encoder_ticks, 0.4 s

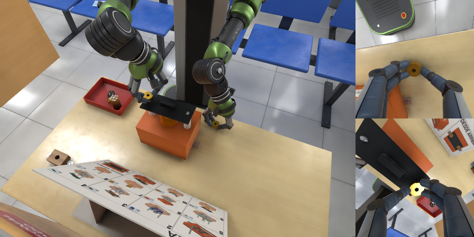R joints -18 15 82 36 -111 74, 500 -29 198, 4 -4 -100, 68 -73 6, 17, tips 0 -16 142, 12 18 145, -12 19 145. L joints -16 -2 73 -39 -71 -83, 428 183 17, -2 -5 -100, 38 92 -5, 19, tips 0 18 144, 12 -19 146, -12 -16 145. Torso joints 805. Base. Camera 888 181 693, -54 -17 -82, -28 96 -2
1842,2223,2986,2452,787,2895,17,0,-16,142,12,18,145,-12,19,145,1867,2026,2878,1601,1242,1100,19,0,18,144,12,-19,146,-12,-16,145,805,0,0,2048

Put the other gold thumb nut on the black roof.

1842,2223,2987,2452,787,2895,2,0,14,126,12,-10,132,-12,-10,132,1867,2018,2907,1606,1222,1091,4,0,3,138,12,-2,140,-12,-4,141,805,0,0,2048
